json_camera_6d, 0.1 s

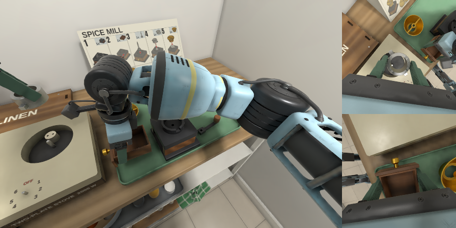R -144 90 388, -17 73 66, -40 -66 63, 78. L -321 -53 304, 19 46 87, 83 40 -39, 55. Base. Head -2 46. Camera 419, 0 -69 -72
{"right": {"position": [-0.144, 0.090, 0.388], "rotation": [-0.899, 0.157, -0.410, -0.403, -0.662, 0.632], "gripper": 0.078}, "left": {"position": [-0.321, -0.053, 0.304], "rotation": [0.523, -0.797, 0.302, 0.830, 0.395, -0.393], "gripper": 0.055}, "base": [0.000, 0.000, 0.000], "head": [-0.035, 0.805]}

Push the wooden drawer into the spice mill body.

{"right": {"position": [-0.140, 0.105, 0.404], "rotation": [-0.884, 0.177, -0.433, -0.435, -0.652, 0.621], "gripper": 0.068}, "left": {"position": [-0.321, -0.054, 0.303], "rotation": [0.523, -0.797, 0.302, 0.830, 0.396, -0.393], "gripper": 0.046}, "base": [0.000, 0.000, 0.000], "head": [-0.035, 0.802]}
